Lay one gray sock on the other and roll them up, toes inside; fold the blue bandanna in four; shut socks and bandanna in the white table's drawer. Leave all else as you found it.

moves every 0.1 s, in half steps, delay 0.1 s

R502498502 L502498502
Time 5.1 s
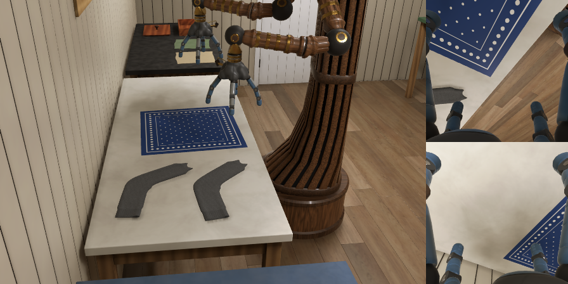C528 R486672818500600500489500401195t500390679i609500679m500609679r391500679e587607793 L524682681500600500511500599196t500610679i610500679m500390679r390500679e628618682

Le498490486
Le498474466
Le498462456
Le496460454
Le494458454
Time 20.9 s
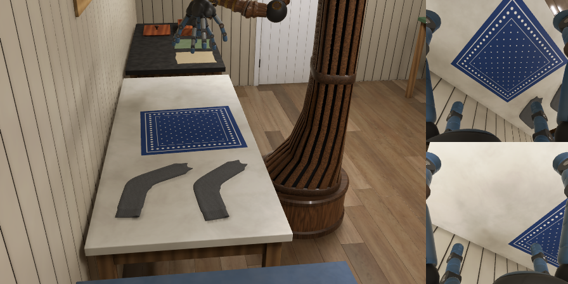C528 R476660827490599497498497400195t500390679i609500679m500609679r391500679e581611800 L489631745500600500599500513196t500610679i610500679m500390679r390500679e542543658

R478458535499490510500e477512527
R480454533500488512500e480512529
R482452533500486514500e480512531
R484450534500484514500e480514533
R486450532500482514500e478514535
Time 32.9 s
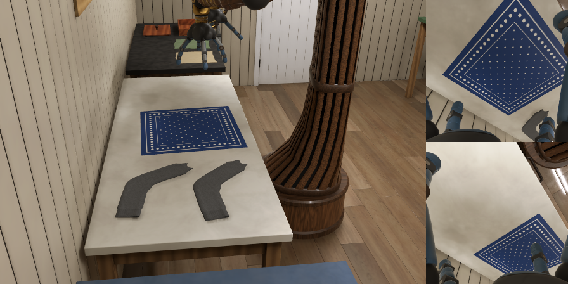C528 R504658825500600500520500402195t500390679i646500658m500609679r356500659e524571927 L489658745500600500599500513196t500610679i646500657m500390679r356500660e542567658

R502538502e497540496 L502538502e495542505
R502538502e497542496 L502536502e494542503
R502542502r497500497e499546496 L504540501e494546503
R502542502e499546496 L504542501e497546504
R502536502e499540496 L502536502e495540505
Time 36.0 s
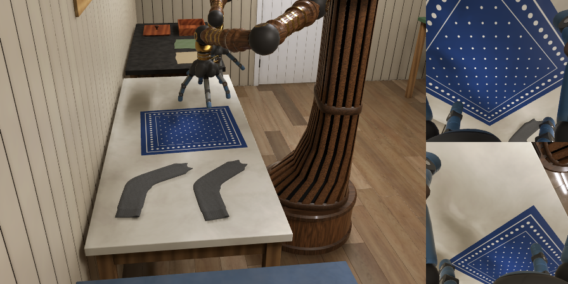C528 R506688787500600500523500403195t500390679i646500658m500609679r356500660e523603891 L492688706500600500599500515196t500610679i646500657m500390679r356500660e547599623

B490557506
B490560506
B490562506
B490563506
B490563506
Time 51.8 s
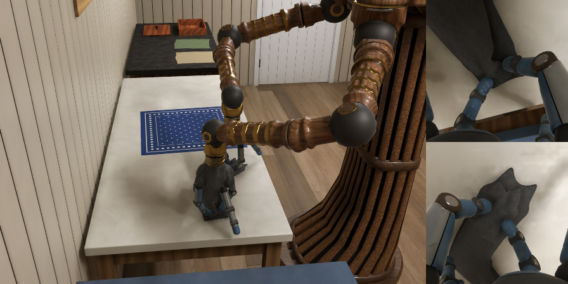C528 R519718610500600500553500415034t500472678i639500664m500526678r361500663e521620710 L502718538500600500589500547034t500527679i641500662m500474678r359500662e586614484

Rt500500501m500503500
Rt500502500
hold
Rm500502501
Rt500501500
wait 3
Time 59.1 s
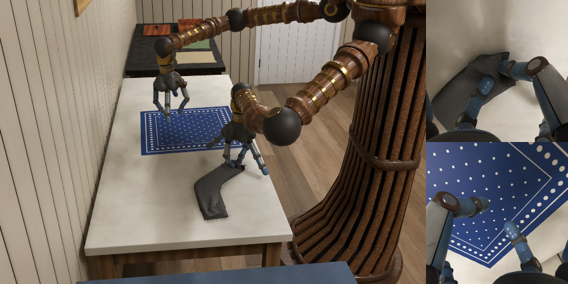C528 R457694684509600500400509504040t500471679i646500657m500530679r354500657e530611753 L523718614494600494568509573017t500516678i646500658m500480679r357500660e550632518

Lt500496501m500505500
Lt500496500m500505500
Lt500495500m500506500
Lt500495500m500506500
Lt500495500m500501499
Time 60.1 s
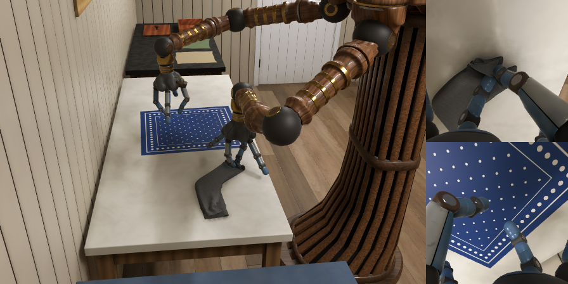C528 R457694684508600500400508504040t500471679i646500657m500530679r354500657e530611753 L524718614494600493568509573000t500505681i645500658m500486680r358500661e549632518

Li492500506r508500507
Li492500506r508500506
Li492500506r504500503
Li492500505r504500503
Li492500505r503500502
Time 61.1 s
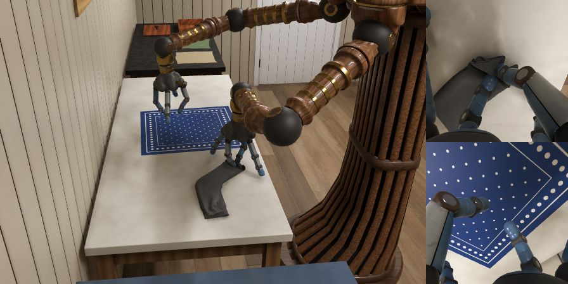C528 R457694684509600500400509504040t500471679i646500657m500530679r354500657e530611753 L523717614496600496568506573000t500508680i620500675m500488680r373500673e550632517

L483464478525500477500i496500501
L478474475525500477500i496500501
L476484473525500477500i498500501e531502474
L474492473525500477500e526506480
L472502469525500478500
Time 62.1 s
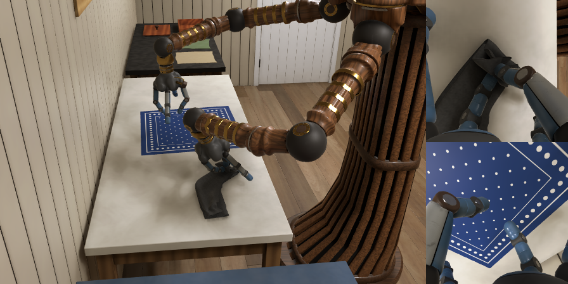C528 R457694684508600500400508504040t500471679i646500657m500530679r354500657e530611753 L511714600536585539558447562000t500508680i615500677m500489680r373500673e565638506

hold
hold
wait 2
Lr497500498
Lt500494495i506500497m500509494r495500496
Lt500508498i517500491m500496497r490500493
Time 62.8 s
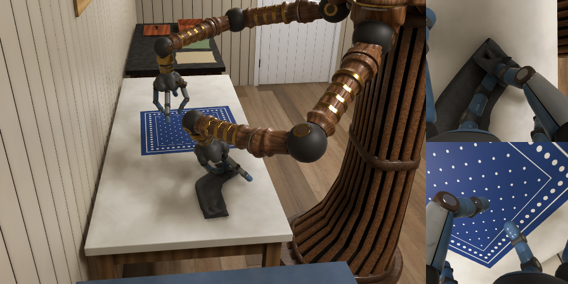C528 R457694684509600500400509504040t500471679i646500657m500530679r354500657e530611753 L511715600536585539557447562000t500508680i615500677m500489680r373500673e565639507

Lt500515498i528500483m500485499r483500487
Lt500522501i522500485m500482501r484500487
Lt500514501i514500489r490500492
Lr491500492
Lr495500496
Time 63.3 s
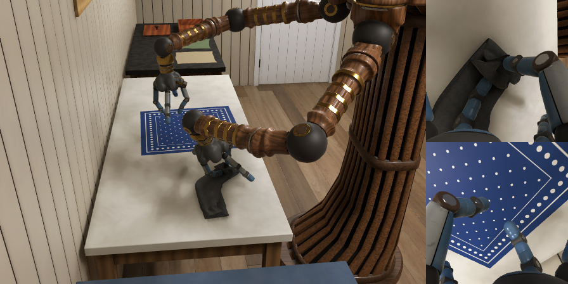C528 R457694684509600500400509504040t500471679i646500657m500530679r354500657e530611753 L511715600536585539557447562035t500528679i643500660m500474679r360500663e565639507

Lr496500496
Lr498500498
hold
L500476498491500507500
L495450495482500517500
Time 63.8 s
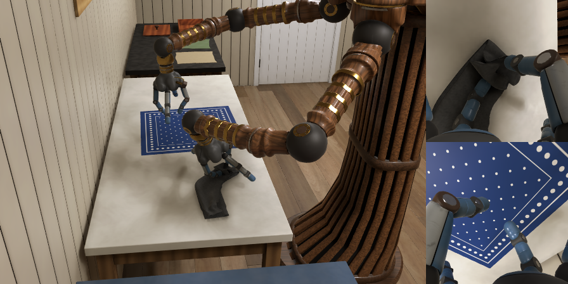C528 R457694684509600500400509504040t500471679i646500657m500530679r354500657e530611753 L511715600536585539557447562038t500529679i646500658m500472679r354500658e565639507

L500444498479500521500e480442485
L507454505475500523500
L512468513473502524500
L514480516473500524500
L517486518475500523500
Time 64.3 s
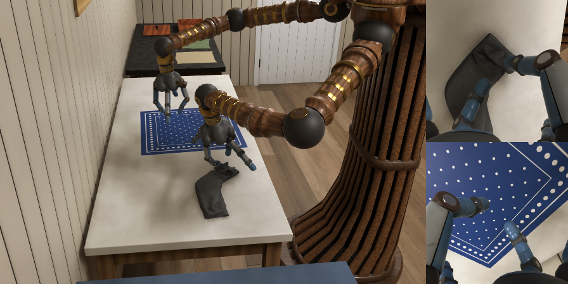C528 R457694684509600500400509504040t500471679i646500657m500530679r354500657e530611753 L510703599518597519566474571038t500529679i646500658m500471679r354500658e561625503

L518488518475500523500
L519488520473500526500
L519488520473502526500
L521490519473502524500
L519490520473500524500e443480556
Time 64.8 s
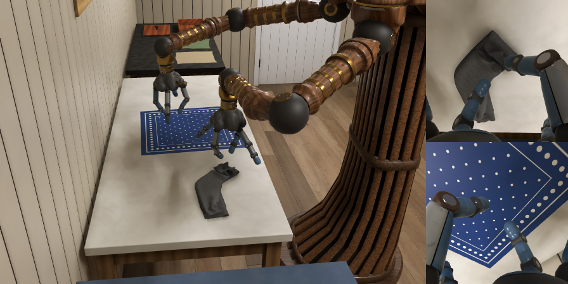C528 R457694684509600500400509504040t500471679i646500657m500530679r354500657e530611753 L514700603494600494568509573039t500529679i646500658m500471679r354500658e550617509

L512492515482500517500e457484544
hold
L504498499
hold
hold
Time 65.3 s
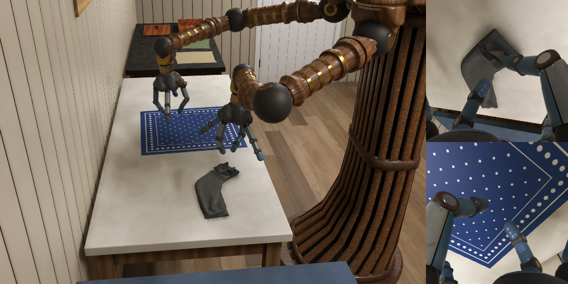C528 R457694684509600500400509504040t500471679i646500657m500530679r354500657e530611753 L516699606482597481566526571039t500529679i646500658m500471679r354500658e542614517

hold
L498528502511498489500
L497558504521496479500
L498564502522498481500e536546479
L498558500517498488500e527536488
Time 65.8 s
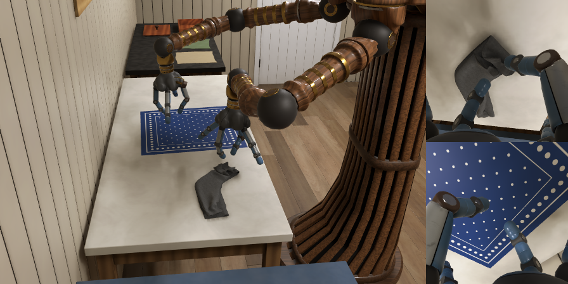C528 R457694684508600500400508504040t500471679i646500657m500530679r354500657e530611753 L516705607491599489566515573039t500529679i646500658m500471679r354500658e547620514

L500554500e518534498
L502548502e509528505
L502526502
L502508500
hold
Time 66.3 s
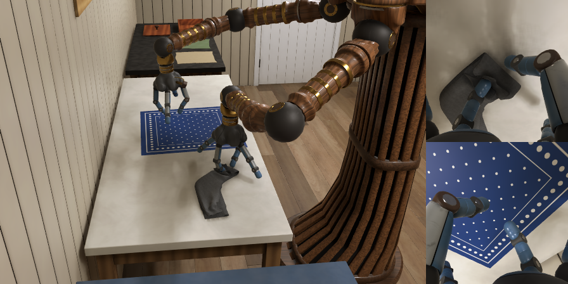C528 R457694684508600500400508504040t500471679i646500657m500530679r354500657e530611753 L515718607496600495566506575038t500529679i646500658m500472678r354500658e551627513

L504504501
hold
L504504501502502498500
Lm500498502
hold
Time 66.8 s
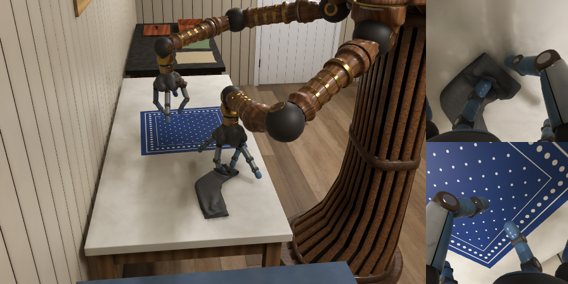C528 R457694684509600500400509504040t500471679i646500657m500530679r354500657e530611753 L515718607496600495567506574038t500529679i646500658m500472678r354500658e551627513

hold
Lt500497500m500500502
Lt500495500m500504501
Lt500494500m500499501
Lt500494500m500498500
Lt500494500
Lt500494500
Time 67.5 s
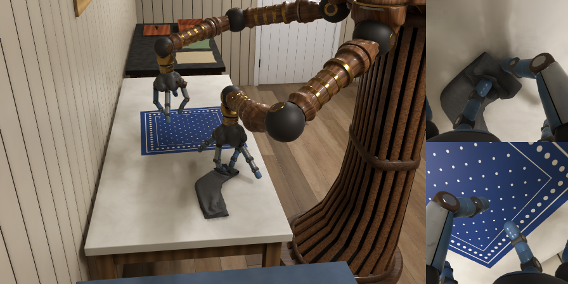C528 R457694684509600500400509504040t500471679i646500657m500530679r354500657e530611753 L515718607496600495567506574029t500522679i646500658m500473678r354500658e551627513

Lt500494500
Lt500494500m500497502
Lt500494500
Lt500494499
Lt500494499
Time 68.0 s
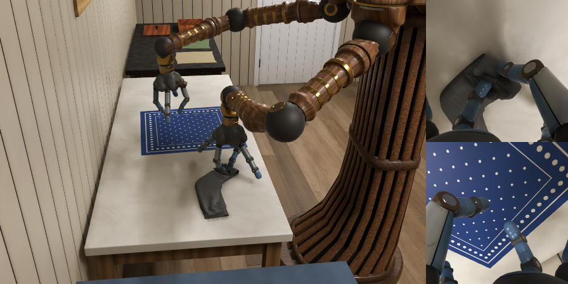C528 R457694684508600500400509504040t500471679i646500657m500530679r354500657e530611753 L515718607496600496567506574021t500513679i646500658m500473678r354500658e551627513

Lt500495499
Lt500495500
Lt500495501m500498501
Lt500495501
Lt500497498i499500501m500503500r501500501
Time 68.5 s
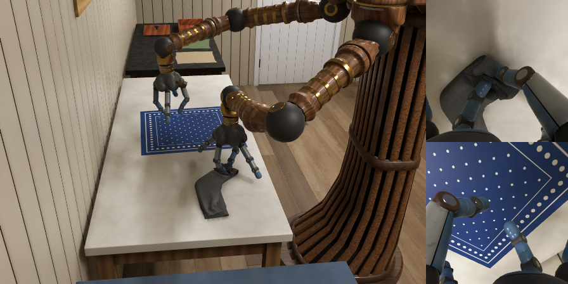C528 R457694684508600500400509504040t500471679i646500657m500530679r354500657e530611753 L515718607496600496567506574013t500505680i646500658m500472678r354500658e551627513

Lt500495495i494500505m500508498r506500505
Lt500493494i492500506m500511496r507500506
Li492500506m500510496r508500506
Li492500506r508500506
Li492500505r508500506
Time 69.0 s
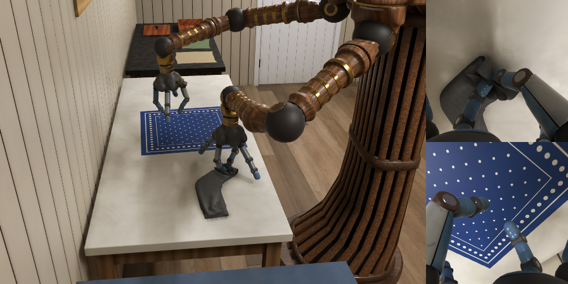C528 R457694684509600500400509504040t500471679i646500657m500530679r354500657e530611753 L515719607496600496567506574005t500501677i638500663m500476676r361500663e551627513

Li492500505r508500505
Li492500505r508500505
Li492500505r508500505
Li492500504r508500505
L499486496505500495500i492500504r508500504
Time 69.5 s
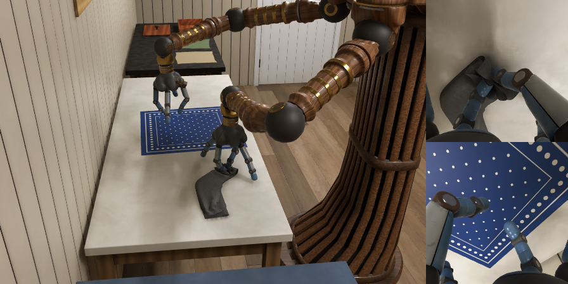C528 R457694684509600500400509504040t500471679i646500657m500530679r354500657e530611753 L515719607496600496567506574005t500501677i626500671m500476676r373500672e551627513

L490460485514500486500i493500504
L478446475522502481500r504500502
L471450467525502478500i496500502r504500502
L469462462525500477500i498500501
L464474458525500477500e520502483
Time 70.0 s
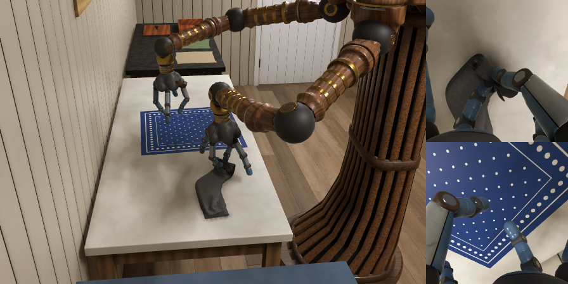C528 R457694684508600500400508504040t500471679i646500657m500530679r354500657e530611753 L511709602509599510567487573004t500501677i617500677m500477676r382500676e557624506

L462490457525498477500r501500500e517512492
L459504453525494477500e514526500
L464516456526488480500e515534504
L473522463520480485500
L482524468517474488500
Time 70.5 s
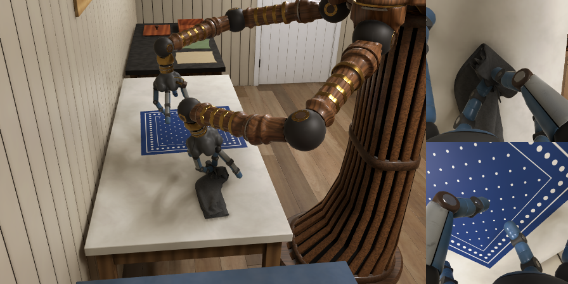C528 R457694684509600500400509504040t500471679i646500657m500530679r354500657e530611753 L501707591528589535557455568004t500501677i616500677m500478676r385500677e563628503

L486526474515472490500
L492520483509478493500
L497508494504488497500
hold
hold
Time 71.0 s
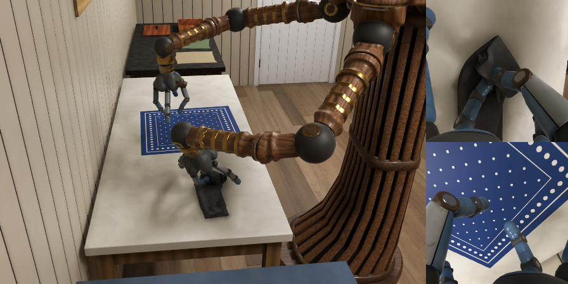C528 R457694684508600500400508504040t500471679i646500657m500530679r354500657e530611753 L497713585527582551538442572004t500501677i616500677m500478676r385500677e570637502

hold
hold
Lt500496497
Lt500504500i508500496m500503499r492500496
Lt500518501i517500491m500496501r480500489
Lt500528502i522500487m500490503r480500489
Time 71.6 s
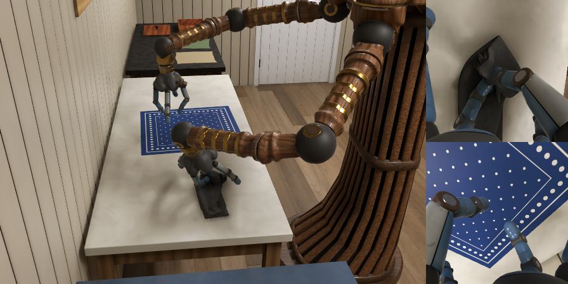C528 R457694684509600500400509504040t500471679i646500657m500530679r354500657e530611753 L497713585527582551538443572005t500502677i617500676m500478676r383500676e570637502

Li519500487m500490503r480500486
Lt500514501i514500489r486500489
hold
hold
Lr499500499
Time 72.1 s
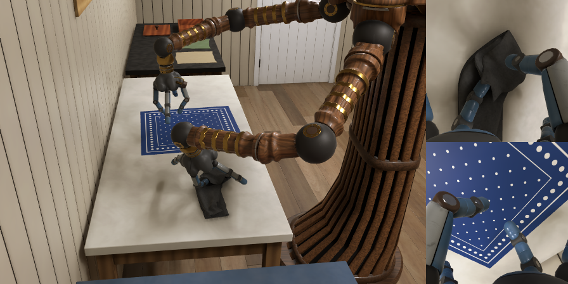C528 R457694684509600500400509504040t500471679i646500657m500530679r354500657e530611753 L497713585527582551538443572043t500532679i644500659m500469679r355500658e570637502

Li501500499
L502494500498500500500
L499472492491500505500
L494450487481502511500
L497446492476502515500e482440482
L504456503474504516500
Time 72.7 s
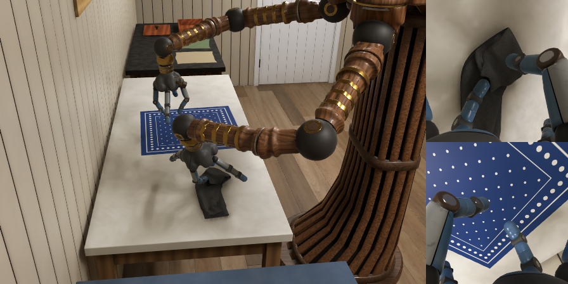C528 R457694684509600500400509504040t500471679i646500657m500530679r354500657e530611753 L496707583523587544541450576044t500532679i646500657m500468679r354500657e569631499

L512470513472508518500
L515482518472510520500
L517490522472512520500
L520492526472512518500
L522494527472512518500e458462520
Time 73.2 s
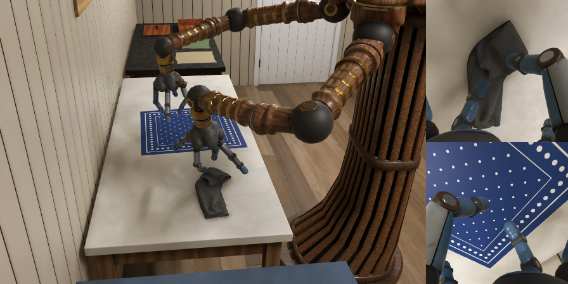C528 R457694684509600500400509504040t500471679i646500657m500530679r354500657e530611753 L498701585509598519553480582044t500532679i646500657m500468679r354500657e564618497

L522494527472512518500
L522494527472512518500
L522494527474512520500
L522494527474512520500
L521496523474512518500
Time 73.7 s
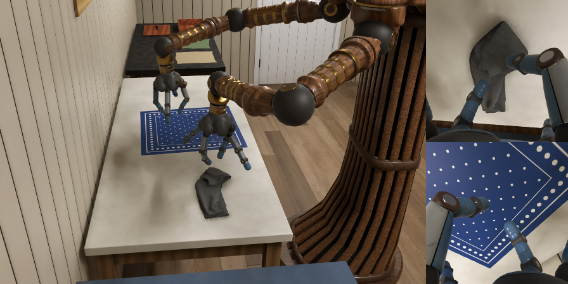C528 R457694684509600500400509504040t500471679i646500657m500530679r354500657e530611753 L503700591491599492563511577044t500532679i646500657m500468679r354500657e553609504

L512496517483506510500e464486533
L505498505
L502498500500500500500
hold
L501500496t500502500m500497500
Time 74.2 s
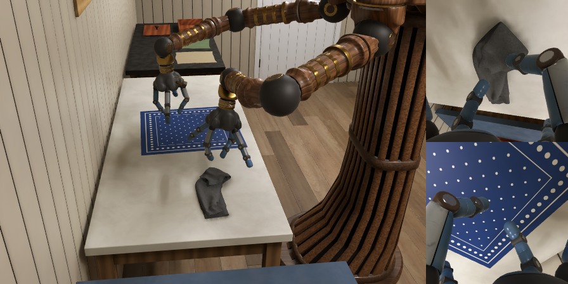C528 R457694684509600500400509504040t500471679i646500657m500530679r354500657e530611753 L505699594482597481565526571045t500532679i646500657m500468679r354500657e546606511

L492510483507500493500
L482518468516500484500t500502500
L477522461522500481500
L476522459522500483500e540516466
L479522460520500483500e531514476
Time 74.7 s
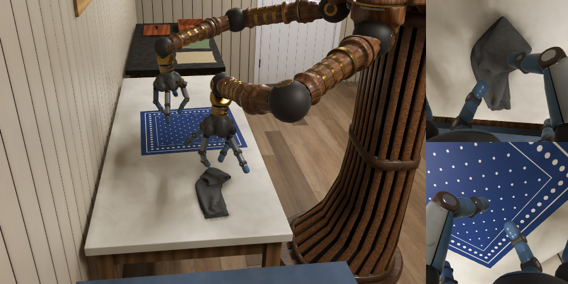C528 R457694684508600500400508504040t500471679i646500657m500530679r354500657e530611753 L502703589492599491567512573050t500535679i646500657m500466679r354500657e553609504

L481518464518500483500
L487510480513500490500
hold
L502498502
hold
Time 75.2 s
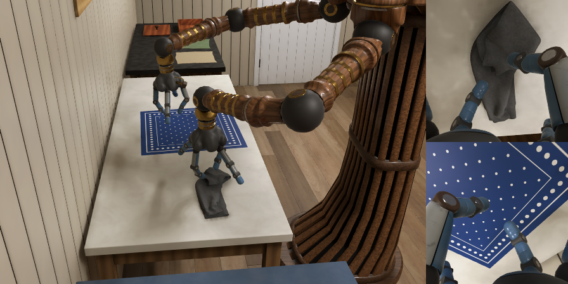C528 R457694684509600500400509504040t500471679i646500657m500530679r354500657e530611753 L498707582504600504568494573050t500535679i646500657m500465679r354500657e559612499

L502500502
L503516504
L503534504
L503540504
L500536502
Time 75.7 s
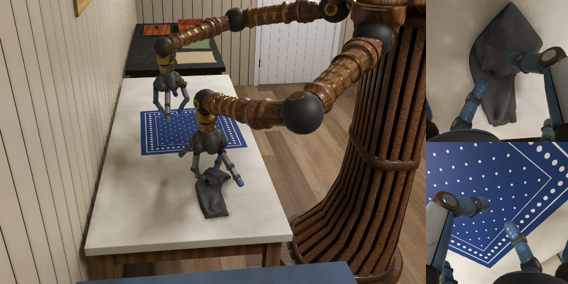C528 R457694684509600500400509504040t500471679i646500657m500530679r354500657e530611753 L498711582503600504568495573050t500535679i646500657m500465679r354500657e559615500

L503520504
L502504502e491498507
hold
hold
hold
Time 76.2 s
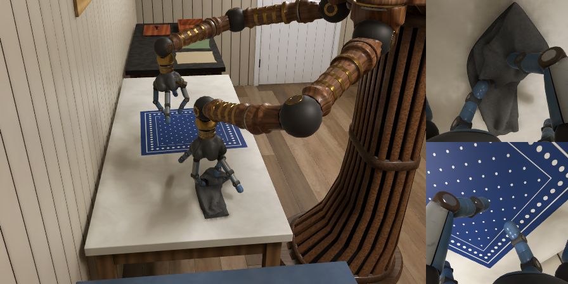C528 R457694684508600500400509504040t500471679i646500657m500530679r354500657e530611753 L498716582503600504568495573050t500535679i646500657m500465679r354500657e559617501

hold
L504498501t500496500m500504500
L504498503t500494500m500505500
L505498505m500505500
L505498505t500494500m500505500
L505498505t500494500m500505500
L507498505t500494500m500505500
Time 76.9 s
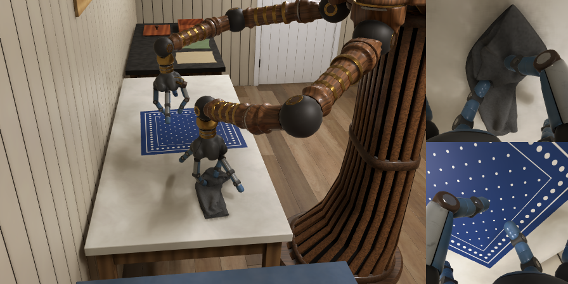C528 R457694684509600500400509504040t500471679i646500657m500530679r354500657e530611753 L498716583503600504568495573038t500528679i646500657m500471679r354500657e559617501

Lt500494500m500506500
L504498503t500494500m500506500
L505498505t500494500m500506500
L505498505t500494499m500506499
L504498503t500494499m500506499
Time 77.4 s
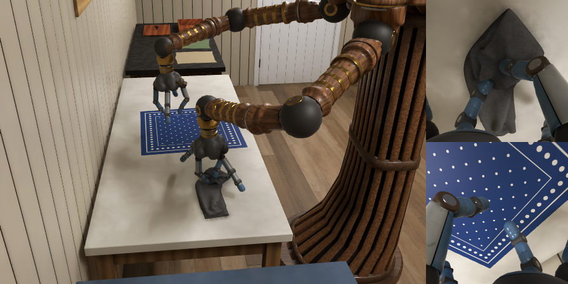C528 R457694684509600500400509504040t500471679i646500657m500530679r354500657e530611753 L499716584503600504568495573020t500518679i646500657m500479679r354500657e559617502

L504498503t500494500m500506500
L505498505t500495500m500505500
L505496505t500495500m500505500
L506496503t500494499m500506499
L506496503t500494499m500506499
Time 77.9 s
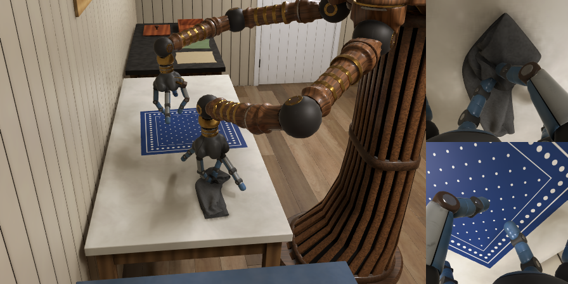C528 R457694684509600500400509504040t500471679i646500657m500530679r354500657e530611753 L500716585503600504568495573005t500510679i646500657m500486680r354500657e558617502

L505496505t500493500m500507499
L505496505t500494498m500506497
Lt500491495i496500503m500513493r504500503
Lt500487492i492500506m500519490r507500506
Li492500506m500519490r508500506
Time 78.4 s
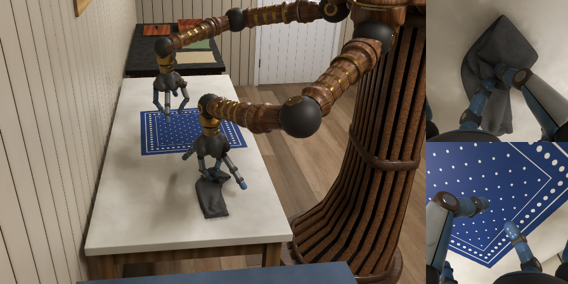C528 R457694684509600500400509504040t500471679i646500657m500530679r354500657e530611753 L501715586503600504568495573002t500508681i645500658m500486681r355500658e558617502

Li492500506r508500506
Li492500506r508500506
L502496502i492500505r508500505
L505482507496500503500i492500505r508500505
L508468515493500505500i492500505r508500505
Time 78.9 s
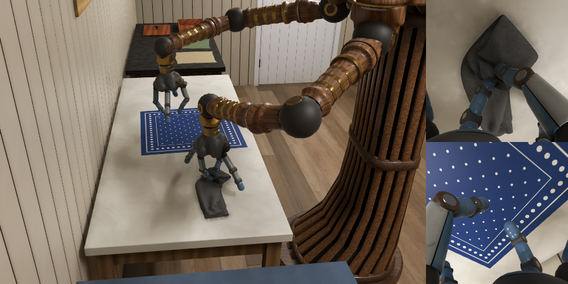C528 R457694684509600500400509504040t500471679i646500657m500530679r354500657e530611753 L501715586503600504568495573001t500508681i632500668m500487681r368500668e559617502

L513462520493500507500i493500504r508500505
L515462524493500507500i493500504r509500505e478476513
L520462528491500507500i493500504r509500504
L520464528491500507500i494500503
L513478519i495500503r504500502
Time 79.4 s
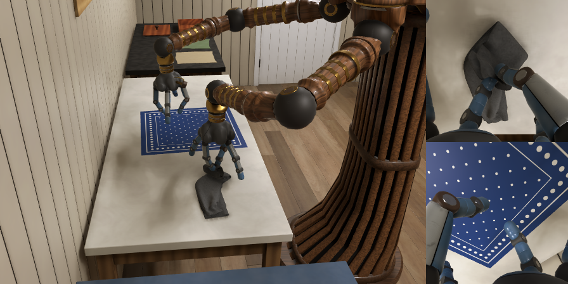C528 R457694684509600500400509504040t500471679i646500657m500530679r354500657e530611753 L504706591497600497568504573001t500508681i621500674m500487681r381500675e554611504

hold
hold
hold
hold
L519494522498500502500
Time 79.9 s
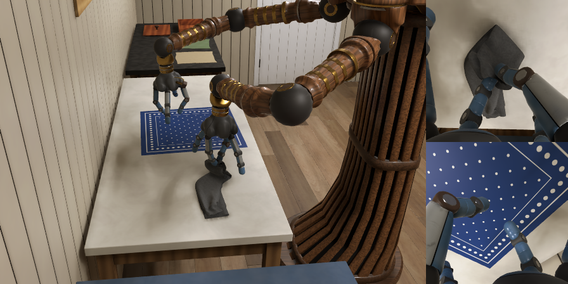C528 R457694684509600500400509504040t500471679i646500657m500530679r354500657e530611753 L505703593495600495568507573001t500508681i616500677m500487681r385500677e552610505

L534490542497500504500
L539496549495500505500e468506534
L539504551495500505500e465508539
L539514547494500503500
L536522544496500503500
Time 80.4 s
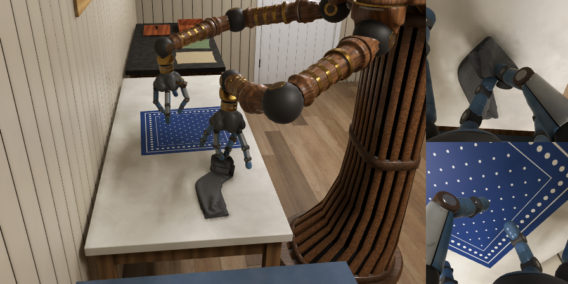C528 R457694684509600500400509504040t500471679i646500657m500530679r354500657e530611753 L513703603492599492567512573001t500508681i616500677m500487681r385500677e547611511

L533530538
L530532530502500500500
L514522512509500491500
L495506493518500483500e528506470
L483496478523500479500
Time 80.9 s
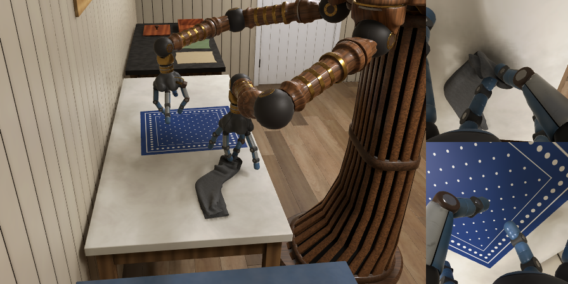C528 R457694684509600500400509504040t500471679i646500657m500530679r354500657e530611753 L520710612493599492567510573001t500508681i616500677m500487681r385500677e544619517

L476494471525500477500
L474498469527500476500
L472502469527500476500
L473508467525500477500
L474514469525500478500
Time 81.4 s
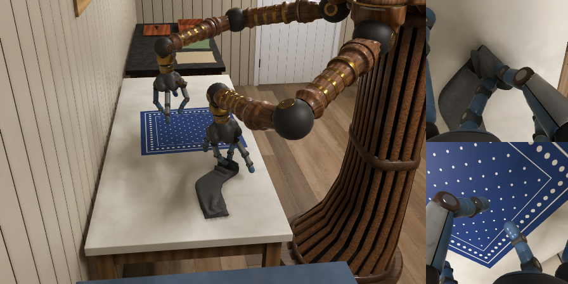C528 R457694684508600500400508504040t500471679i646500657m500530679r354500657e530611753 L514710605515598516566478571001t500508681i616500677m500487681r385500677e556622506

L474522469525498478500
L476524473523498479500e509534509
L488516483515500488500
hold
hold
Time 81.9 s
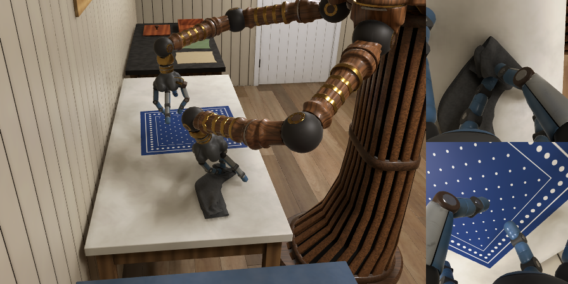C528 R457694684508600500400508504040t500471679i646500657m500530679r354500657e530611753 L508715598533587536559451564001t500508681i616500677m500487681r385500677e561630505

hold
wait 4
L502498500
Lr499500500
Lt500495495i508500496m500510493r492500496
Lt500510499i520500488m500495497r481500490
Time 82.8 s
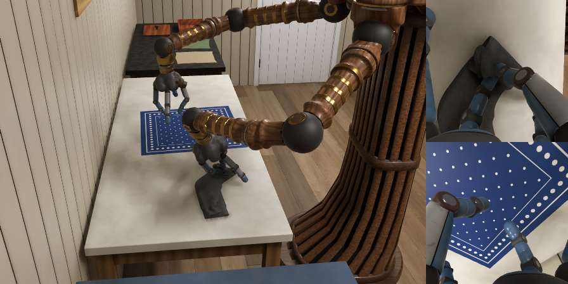C528 R457694684509600500400509504040t500471679i646500657m500530679r354500657e530611753 L508715598533587536560452564001t500508681i616500677m500487681r384500677e562630505

Lt500518500i521500487m500485498r478500486
Lt500520499i516500489m500482499r480500486
Lt500512499i513500490m500487501r489500491
Lt500504499i509500493r491500492
hold
